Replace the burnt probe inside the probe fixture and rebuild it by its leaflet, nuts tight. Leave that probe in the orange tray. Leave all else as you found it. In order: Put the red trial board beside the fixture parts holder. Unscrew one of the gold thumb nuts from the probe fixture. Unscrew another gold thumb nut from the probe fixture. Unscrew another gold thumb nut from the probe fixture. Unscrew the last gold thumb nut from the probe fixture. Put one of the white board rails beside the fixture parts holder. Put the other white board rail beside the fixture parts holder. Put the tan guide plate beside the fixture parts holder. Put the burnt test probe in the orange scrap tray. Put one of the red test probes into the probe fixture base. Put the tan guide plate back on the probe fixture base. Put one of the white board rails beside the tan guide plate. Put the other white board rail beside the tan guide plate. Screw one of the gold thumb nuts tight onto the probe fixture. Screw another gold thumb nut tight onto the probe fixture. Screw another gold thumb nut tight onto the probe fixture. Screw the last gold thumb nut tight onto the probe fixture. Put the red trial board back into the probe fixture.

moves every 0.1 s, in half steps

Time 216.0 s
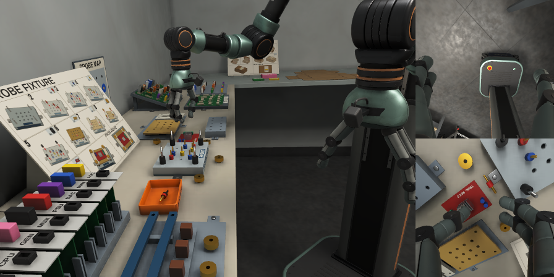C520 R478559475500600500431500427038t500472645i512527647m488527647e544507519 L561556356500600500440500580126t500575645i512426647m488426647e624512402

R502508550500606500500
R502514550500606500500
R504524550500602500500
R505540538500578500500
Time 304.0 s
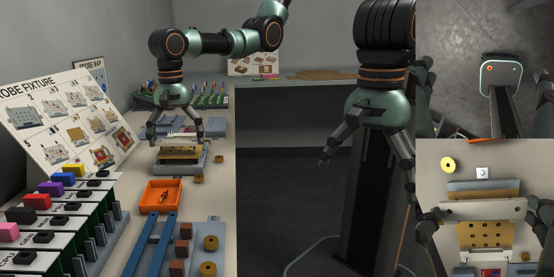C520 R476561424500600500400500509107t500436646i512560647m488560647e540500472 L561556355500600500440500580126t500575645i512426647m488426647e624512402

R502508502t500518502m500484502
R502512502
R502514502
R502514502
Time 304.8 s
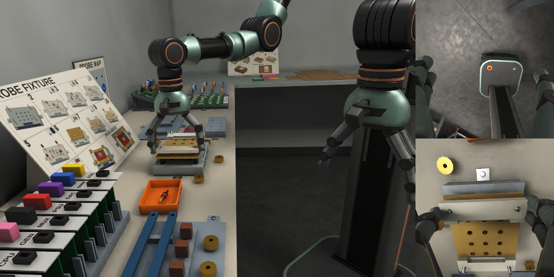C520 R476566424501600498400502509107t500436646i512560647m488560647e539500472 L561556355500600500440500580126t500575645i512426647m488426647e624512402

R500500500
hold
R504498499
hold
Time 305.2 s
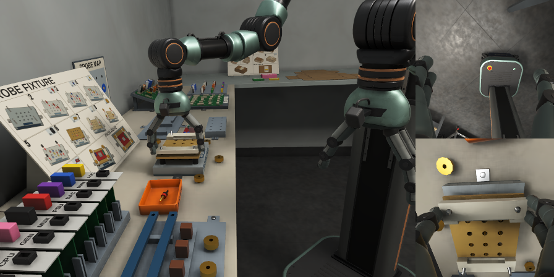C520 R476566424501600498400502509107t500436646i512560647m488559647e539500472 L561556355500600500440500580126t500575645i512426647m488426647e624512402

R504498501
hold
R504500503
R502502502
R500504500
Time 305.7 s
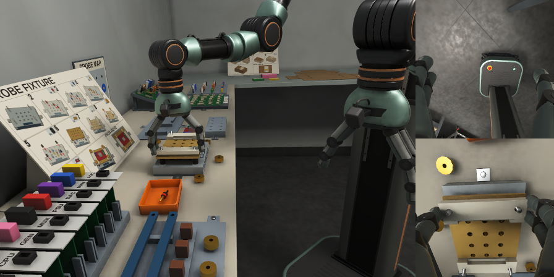C520 R476567424501600498400502509107t500436646i512560647m488559647e539500472 L561556355500600500440500580126t500575645i512426647m488426647e624512402

R500506500
R502504500
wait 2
Rt500513501i500490501m500488501
Rt500504501i500497501m500496501
Rt500499500i500501500m500501500
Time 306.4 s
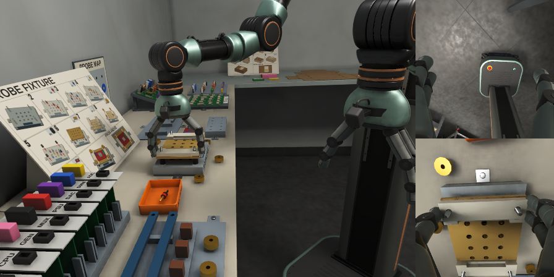C520 R476568424501600498400501509109t500434645i512560647m488560647e539499472 L561556355500600500440500580126t500575645i512426647m488426647e624512402

Rt500498500i500502500m500502500
Rt500497500i500503500m500503500
R502496502t500497500i500504500m500504500
R502476502t500496500i500507500m500507500
R502456502t500498500
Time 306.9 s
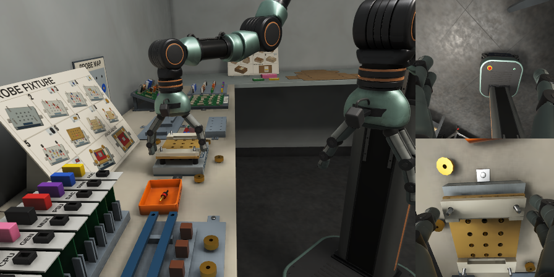C520 R476565424501600498400502509120t500430645i512567647m488566647e539500472 L561556355500600500440500580126t500575645i512426647m488426647e624512402

R502464502
hold
hold
hold
R511492525500464502500t500506500i500496500m500496500
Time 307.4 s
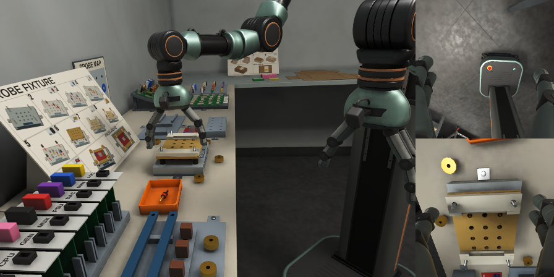C520 R476562424501600498400502509122t500430645i512569647m488569647e539500472 L561556355500600500440500580126t500575645i512426647m488426647e624512402

R520486550498424502500t500513500i500488500m500489500
R529484567498402502500m500489500
R529482569500396502500t500509500i500489500m500489500
R531482571500390502500t500505500i500489500m500489500
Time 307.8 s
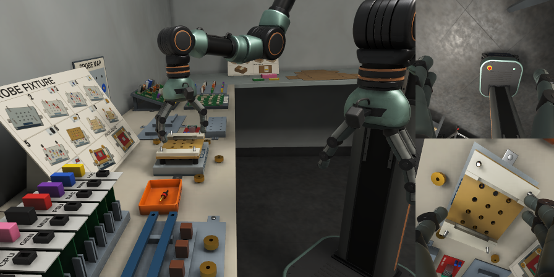C520 R481559436501600498415500447098t500442645i512557647m488558647e545507483 L561556355500600500440500580126t500575645i512426647m488426647e624512402

R529482569500392502500t500504500i500488500m500489500
R529484569500392502500t500505500i500489500m500489500
R529484569502392502500t500507500i500489500m500489500
R529484569502392502500t500508500i500488500m500489500
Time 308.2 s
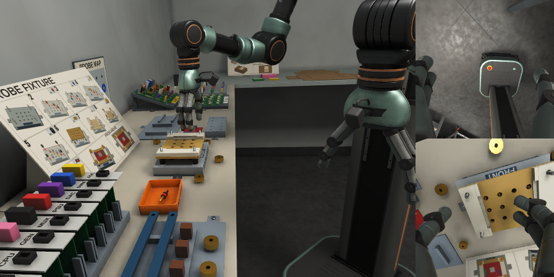C520 R487556451500600499478499402080t500448646i512544647m488545647e550511498 L561556355500600500440500580126t500575645i512426647m488426647e624512402

R531484571502390500500t500509500i500488500m500488500
R529492569500392500500t500509500i500488500m500488500
R528504565500396500500t500509500i500488500m500488500
R523538554502414500500t500509500i500493500m500489500
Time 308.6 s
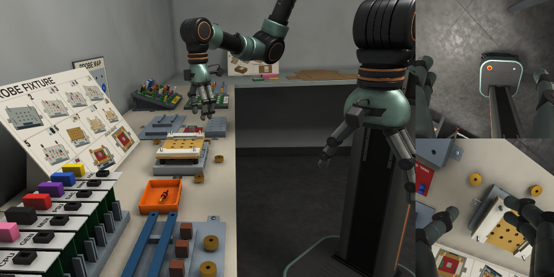C520 R492554464500600499547499412059t500457646i512533647m488533647e553511516 L561556355500600500440500580126t500575645i512426647m488426647e624512402

R517570540502436500500t500512500i500494500m500494500
R511578521500466500500t500512500i500496500m500496500
R505566505t500508500i500499500
R504538499500498502500t500507498i500492498m500492498
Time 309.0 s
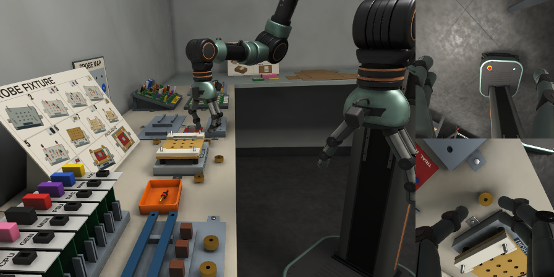C520 R495570471501600500577499437038t500471646i512525647m488525647e558512520 L561556355500600500440500580126t500575645i512426647m488426647e624512402

R502512500t500503500i500499500m500499500
Rt500508498i500494498m500494498
Rt500516496i500489497m500490497
R502502500t500501500i500502500m500502500
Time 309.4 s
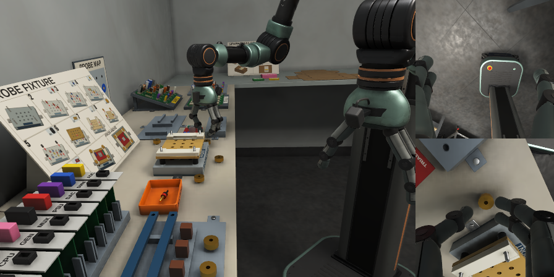C520 R495571471500600500578500437028t500476645i512521646m488521646e558512519 L561556355500600500440500580126t500575645i512426647m488426647e624512402

R502530500
R502554500t500492503i500508502m500508502
R502542500
R502514500
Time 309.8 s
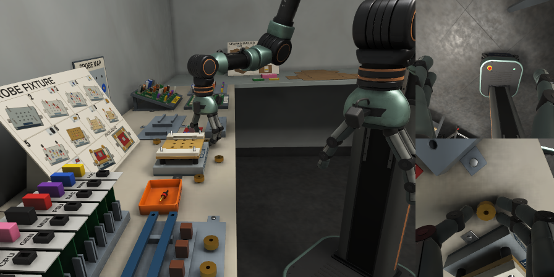C520 R495580471500600500577500437031t500476645i512523646m488523646e560513517 L561556355500600500440500580126t500575645i512426647m488426647e624512402

hold
hold
hold
Rt500505500i500496500m500496500
R502498500500502500500i500490500m500490500
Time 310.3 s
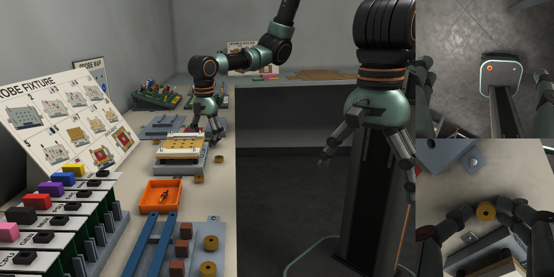C520 R495580471500600500577500437031t500476646i512524646m488523646e560513517 L561556355500600500440500580126t500575645i512426647m488426647e624512402

Rt500505500m500495500
R502498500500500500500t500505500i500495500m500495500
Rt500503500i500499500m500499500
Rt500505498i500497499m500496499
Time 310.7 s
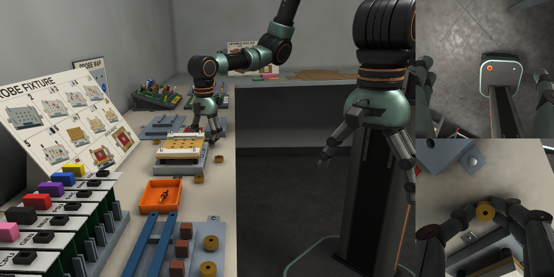C520 R495580471500600500577500436019t500481646i512516647m488518647e560513517 L561556355500600500440500580126t500575645i512426647m488426647e624512402

Rt500509496i500493497m500492497
R502496500t500510496i500492497m500491497
R502482500t500510496i500491497m500491497
R502464500500498500500m500491497
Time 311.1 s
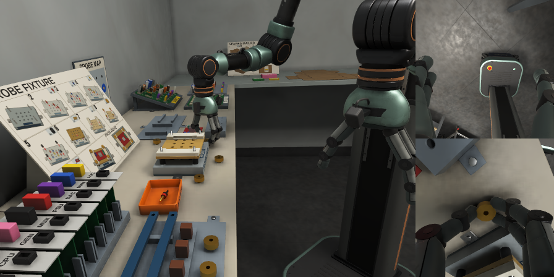C520 R495580471500600500577500436016t500483645i512515646m488516646e560513517 L561556355500600500440500580126t500575645i512426647m488426647e624512402

R499446494500484500500t500510496i500491497
R496432484500466500500
R492432469500438500500t500511496m500491497
R490442457500414500500t500512495i500490496m500490496
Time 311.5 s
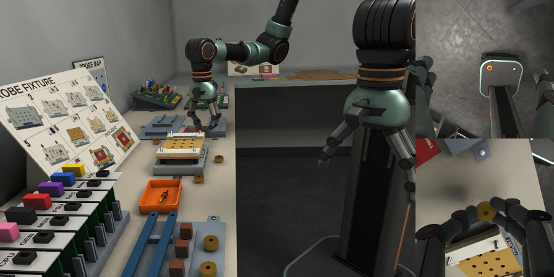C520 R494566467500600500591500458015t500483645i512515646m488516646e557512516 L561556355500600500440500580126t500575645i512426647m488426647e624512402

R488456451500402500500t500513495i500489496m500489496
R488468451500402500500
R490482457500410500500
R494494467500428500500
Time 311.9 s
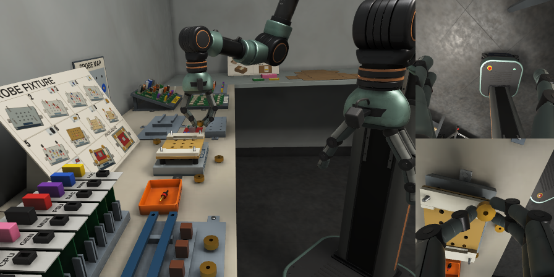C520 R491560457500600500597500526015t500483645i512514646m488515646e554513505 L561556355500600500440500580126t500575645i512426647m488426647e624512402

R498500482500458500500
hold
R502498500
hold
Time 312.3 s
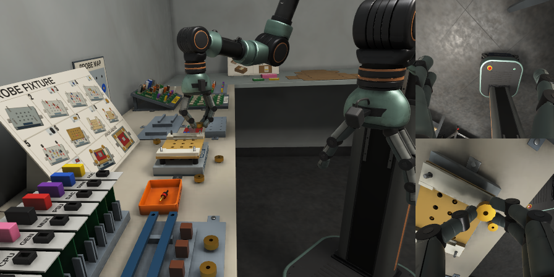C520 R490560455500600500590500544015t500483645i512514646m488515646e553513502 L561556355500600500440500580126t500575645i512426647m488426647e624512402

hold
R502500502
R502504502
R502506502500500502500
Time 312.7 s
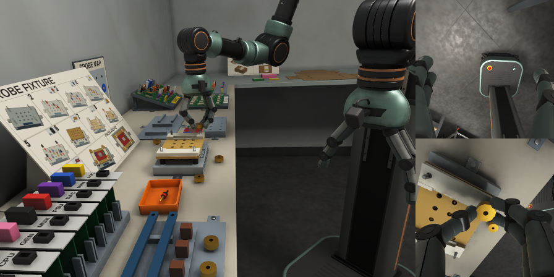C520 R490561455500600500590500543015t500483645i512514646m488515646e553513502 L561556355500600500440500580126t500575645i512426647m488426647e624512402

R502506502
R502506502
R502506500
hold
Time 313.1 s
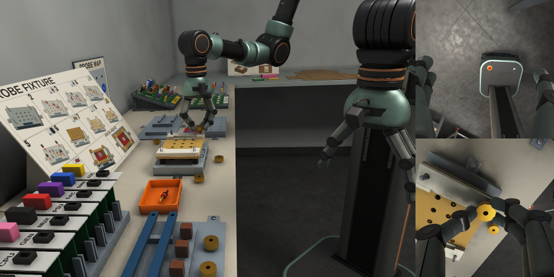C520 R490562455500600500590500543015t500483645i512514646m488515646e554513502 L561556355500600500440500580126t500575645i512426647m488426647e624512402

hold
hold
R502500502
R502502502
R502504500
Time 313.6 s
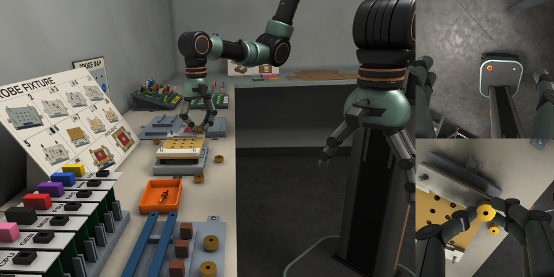C520 R490563455500600500590500543015t500483645i512514646m488515646e554513502 L561556355500600500440500580126t500575645i512426647m488426647e624512402

R502504500500508500500
R502502500500546500500
R500498502500588500500
R500498502500610500500
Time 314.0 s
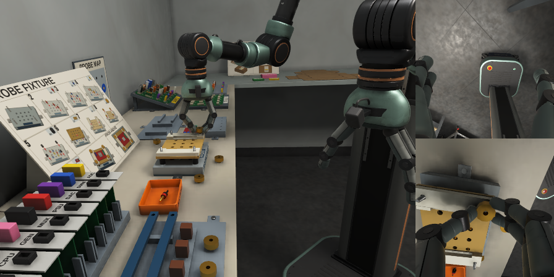C520 R490564455500600500600500502015t500483645i512514646m488515646e554513502 L561556355500600500440500580126t500575645i512426647m488426647e624512402

R502498502500614500500
R502498502500614500500
R502498502500614500500
R502498504500614502500
